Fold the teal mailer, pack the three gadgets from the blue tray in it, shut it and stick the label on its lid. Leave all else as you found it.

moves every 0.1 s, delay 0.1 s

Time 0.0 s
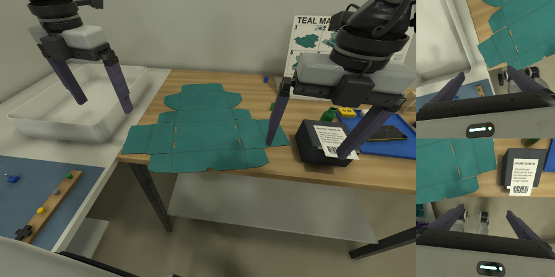C546 R549568310500600500596500473128e605530269 L433566343500600500596500473128e389495283 E516546

hold
B501500496
B503500487
B507500475
B510500462
R501500500 L502500501 B513499451
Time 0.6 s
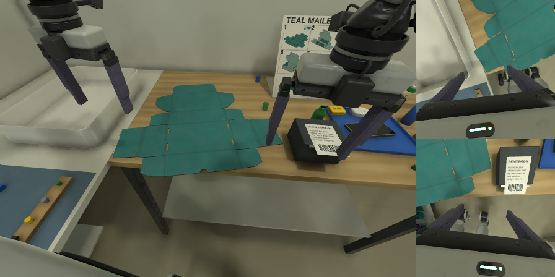C546 R549568310500600500596500473128e604530270 L433566343500600500596500473128e387495281 E516546

B515499442
B517499435
R501501500 B518499430
B519499427
L501500500 B519499426
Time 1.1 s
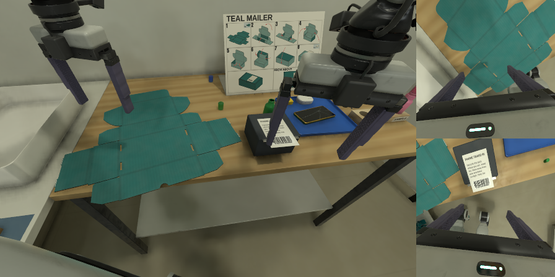C546 R549568309500600500596500473128e603530271 L434566343500600500596500473128e387494279 E516546

B519499428
L500500500 B518499432
B516499438
B514499446
B512499455
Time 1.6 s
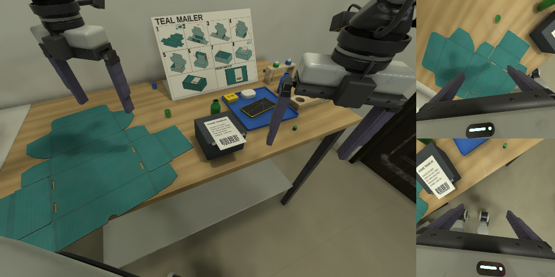C546 R549568309500600500596500473128e604530270 L434566343500600500596500473128e387494280 E516546

R499499500 L499500500 B509499466
B506500479
L498500499 B502500492
R498500500 L498500499 B500500503
R499500500 B500500513
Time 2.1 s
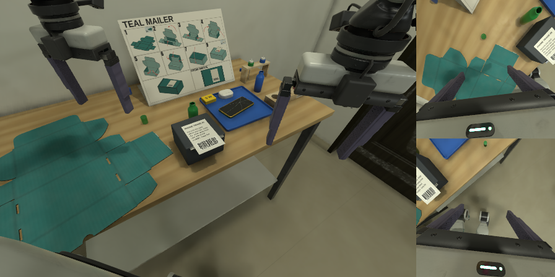C546 R549568309500600500596500473128e605530269 L433566343500600500596500473128e389495283 E516546

B500500523
L499500500 B500500532
R499500500 B500500541
B500500549
R499500501 B500500556
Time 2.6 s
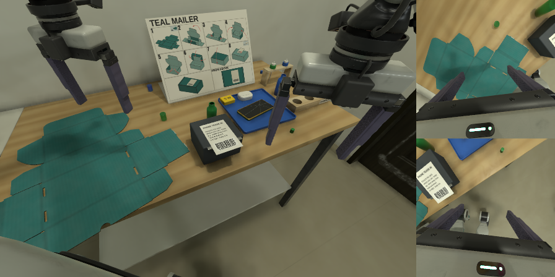C546 R549568310500600500596500473128e606530267 L433566343500600500596500473128e390495285 E516546

B500500562
L499500499 B500500568
B500500573
B500500576
B500500577
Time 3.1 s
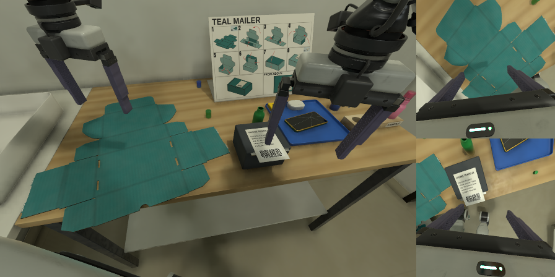C546 R548568310500600500596500473128e606530266 L433566343500600500596500473128e390495285 E516546

B500500578
L500500500 B500500578
B500500576
B500500573
B500500569
